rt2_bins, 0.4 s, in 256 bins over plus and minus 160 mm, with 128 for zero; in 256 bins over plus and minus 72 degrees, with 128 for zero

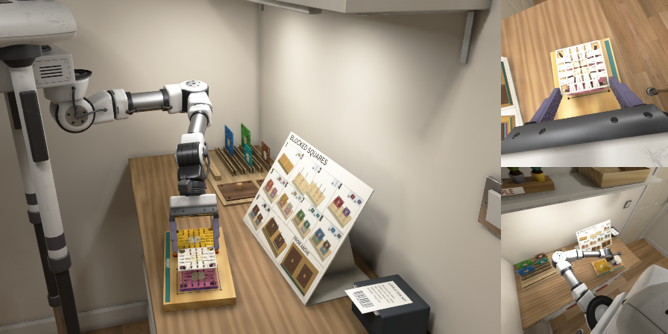R 382 -474 86, -23 -53 -81, -92 39 1, 87. Base. Camera -34 -1385 702, 49 78 -38, 85 -53 0

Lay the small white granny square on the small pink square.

0 128 128 120 128 128 128 76 128 128 128
